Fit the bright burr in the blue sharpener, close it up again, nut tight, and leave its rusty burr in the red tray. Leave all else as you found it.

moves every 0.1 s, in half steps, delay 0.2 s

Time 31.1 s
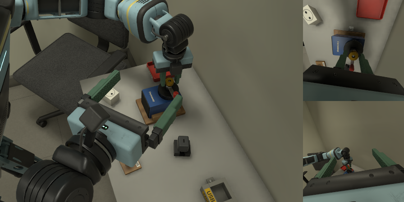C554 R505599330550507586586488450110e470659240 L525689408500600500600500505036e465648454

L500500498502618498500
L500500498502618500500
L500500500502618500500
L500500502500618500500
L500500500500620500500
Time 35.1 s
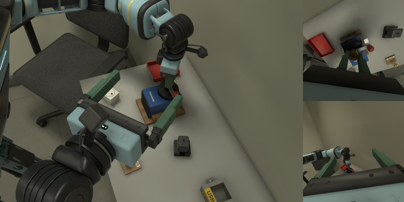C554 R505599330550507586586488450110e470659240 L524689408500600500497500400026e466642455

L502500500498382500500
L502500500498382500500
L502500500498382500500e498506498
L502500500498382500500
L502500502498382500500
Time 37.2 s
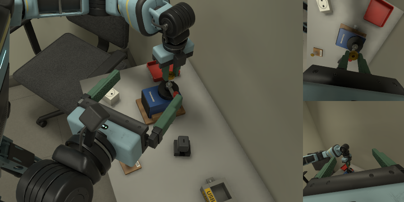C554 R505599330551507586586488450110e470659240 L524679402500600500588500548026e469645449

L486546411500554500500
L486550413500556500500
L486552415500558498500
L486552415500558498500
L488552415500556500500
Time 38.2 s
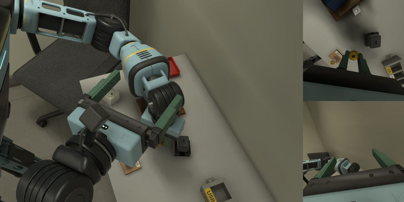C554 R505599330551507586586488450110e470659240 L517706356499600500587500450026e476655418

L497554476498512500500
L498542490498504500500
L500528500
L500516500
L500508500
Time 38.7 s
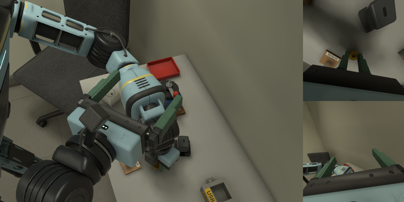C554 R505599330551507586586488450110e470659240 L516721348500600500577500437026e474660412

hold
hold
L500502500500500500516
hold
hold
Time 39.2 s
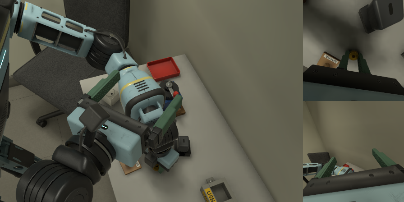C554 R505599330550507586586488450110e469659240 L516722348500600500577500437036e474660412

hold
L500492500
L500478500
L500456504500504498500
L502430508498512496500
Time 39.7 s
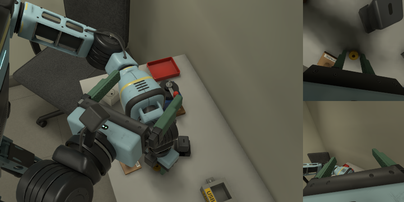C554 R505599330550507586586488450110e470659240 L516720348500600500577500437042e474659412

L505414518495526490495
L506410532493542484500
L510416549493554478500
L513426563495558474500
L514440573497558472500
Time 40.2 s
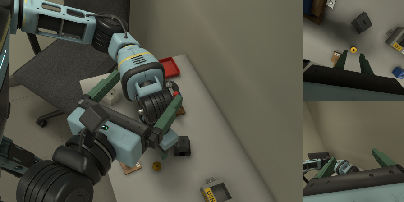C554 R505599330550507586586488451110e469659240 L518698355512599493554488417037e476650426

L516452583499558470500
L516462589501558470500
L516466591506558468500
L517470593508556464500
L517472593510554464500
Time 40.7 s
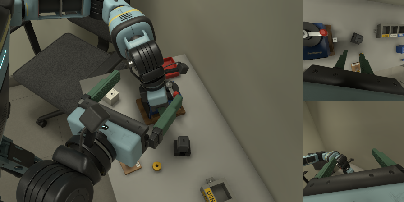C554 R505599330550507586586488451110e469659240 L522685378533593481497481402037e466643454

L516478591510550466500
L514486587509542470500e430480571
L510502577509530476500
L509518559507518484500
L506528536502510492500
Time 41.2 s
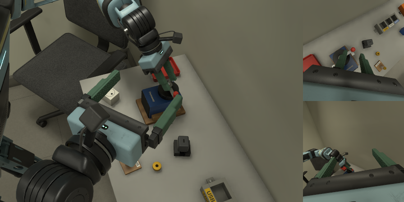C554 R505599330550507586586488451110e470659240 L525680402549583471453497412037e448638475

L503526516
L500516504
L500508502
hold
hold
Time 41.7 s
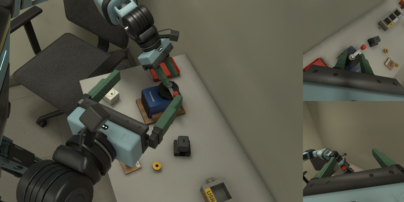C554 R505599330551507586586488450110e470659240 L526685407550581470449500414037e444640477

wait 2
L500508498
L500518498
L500524500
L500524500
L500520500
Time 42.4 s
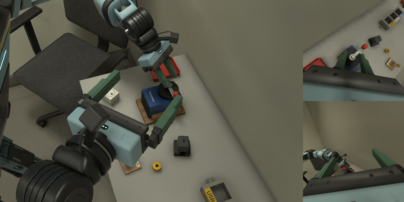C554 R505599330550507586586488450110e470659240 L526689407550581470450500414037e444641477

L500514500
hold
hold
L500500500500500500470
hold
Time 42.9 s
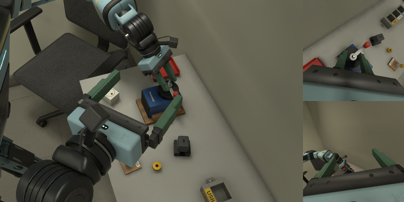C554 R505599330550507586586488450110e470659240 L526692407550581470449500414037e444643476

hold
hold
hold
hold
L500486500
L500470500
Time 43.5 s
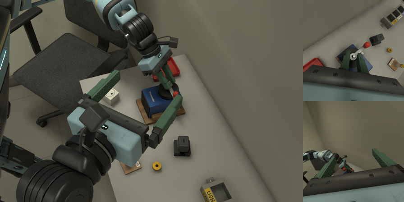C554 R505599330550507586586488450110e470659240 L526692407550581470449500414020e444643476

L500456500
L498454498
L493466486
L485486473500498500500e512492495
L474514453500492500500
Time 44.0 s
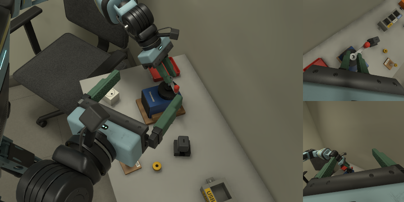C554 R505599330550507586586488450110e470659240 L525682406550581470449500414020e445639477

L465536438500486500500
L461548430500482500500
L461556430500480500500
L463560432500478500500
L463562434498478500500
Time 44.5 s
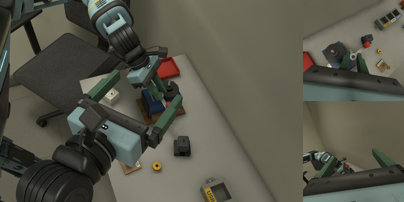C554 R505599330551507586586488450110e470659240 L516692390554581478461500408020e451648469

L465566436498480500500e523558441
L467570442500480500500e517556439
L474570453500484500500e507554446
L480568465500488500500e498548458
L489556481
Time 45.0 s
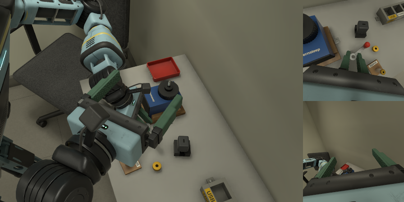C554 R505599330551507586586488450110e470659240 L508710373557581488479500402020e457664454

L496542494
L500530500
L500520500
hold
hold
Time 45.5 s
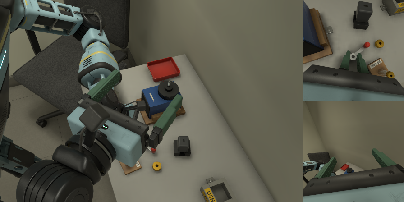C554 R505599330550507586586488450110e470659240 L506721371558581489482500402020e455669450

hold
L498504500500500502516
hold
hold
hold
L500490502
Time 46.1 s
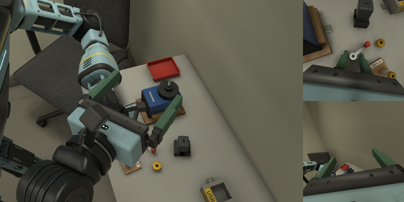C554 R505599330551507586586488450110e470659240 L506722371557581489482500402036e455670450

L500474502
L502448502500502500500
L504422504500506500500e519460515
L507404512500510500540e521446525
L511398523500514500540e514440535
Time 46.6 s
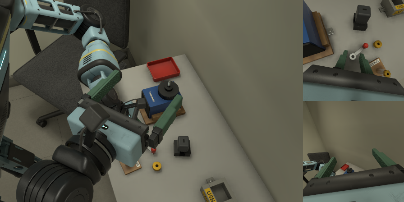C554 R505599330550507586586488450110e470659240 L506713371557581489481500402036e457665452

L518404535502516502540e502436544
L527414551502518502529e489434552
L539430566500518500500e475440559
L544454578500518500500e463452560
L550470587500516500500e457460554
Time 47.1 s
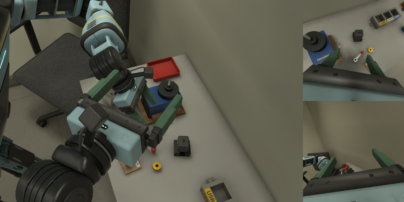C554 R505599330550507586586488450110e470659240 L511688381554582481467500406088e456648465

L550488591500516502500e456468546
L544506580500514502500
L535524562502508500500
L522534539502504500500
L511530519
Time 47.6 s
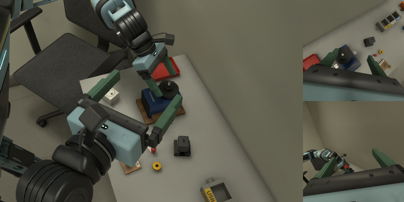C554 R505599330550507586586488450110e470659240 L524683403550582473454499411088e446641476

L502520506
hold
L500502500
hold
hold
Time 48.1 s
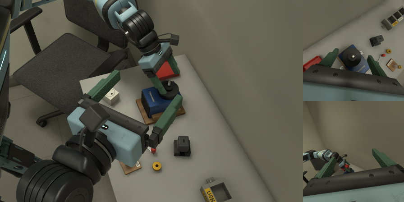C554 R505599330551507586586488450110e470659240 L526689407550582473453500412088e445643476

hold
L500514500
L500528498
L500538498
L500540500
L500534500
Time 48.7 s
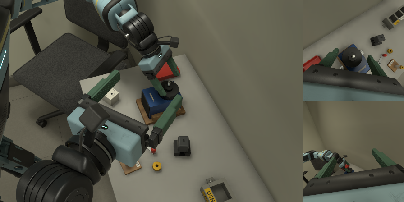C554 R505599330551507586586488450110e470659240 L526693407550583473453500412088e445645475

L500522500
hold
hold
L500500498
L500500500500500500465
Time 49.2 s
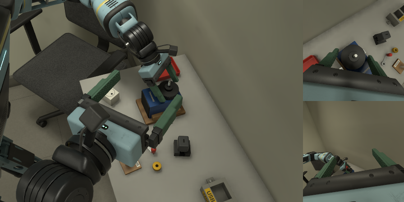C554 R505599330551507586586488450110e470659240 L526699407550583473453500412088e444647475

hold
L500500500
hold
hold
hold
